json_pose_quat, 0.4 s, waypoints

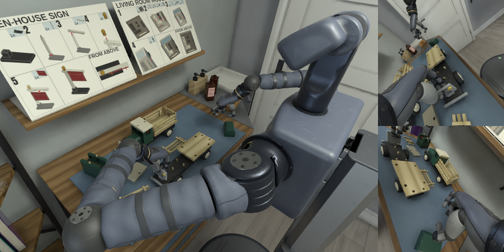R 430 -270 149, 0 0 -100, 82 57 0, 27, tips 16 18 107, 16 76 108, 6 43 74, -10 40 66, -22 39 59. L 428 152 112, 0 -7 -100, -1 100 -7, 3, tips 15 -37 124, 23 -55 125, 5 -55 125, -10 -43 56, -22 -41 51. Base. Camera -21 541 820, 49 -60 -63, -75 -66 5
{"right": {"position": [0.430, -0.270, 0.149], "rotation": [0.001, 0.462, 0.887, 0.002], "gripper": 0.027, "thumb": [0.016, 0.018, 0.107], "index": [0.016, 0.076, 0.108], "middle": [0.006, 0.043, 0.074], "ring": [-0.010, 0.040, 0.066], "little": [-0.022, 0.039, 0.059]}, "left": {"position": [0.428, 0.152, 0.112], "rotation": [0.000, 0.003, -0.999, 0.034], "gripper": 0.003, "thumb": [0.015, -0.037, 0.124], "index": [0.023, -0.055, 0.125], "middle": [0.005, -0.055, 0.125], "ring": [-0.010, -0.043, 0.056], "little": [-0.022, -0.041, 0.051]}, "base": [0.000, 0.000, 0.000]}

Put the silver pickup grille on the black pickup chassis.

{"right": {"little": [-0.021, 0.039, 0.058]}, "left": {"position": [0.428, 0.152, 0.104], "gripper": 0.000, "thumb": [0.018, -0.057, 0.116], "index": [0.021, -0.044, 0.121], "middle": [0.005, -0.046, 0.120], "little": [-0.021, -0.041, 0.051]}}
